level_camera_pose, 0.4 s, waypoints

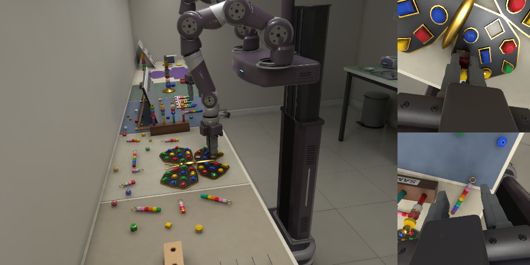R -41 449 1523, 1 100 0, 84 -1 55, 50. L 23 560 1112, 0 100 0, -49 0 87, 15. Base. Camera 599, -2 40 92, 100 6 0
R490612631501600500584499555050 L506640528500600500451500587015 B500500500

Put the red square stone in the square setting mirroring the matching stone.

L506640528500600500451500587000
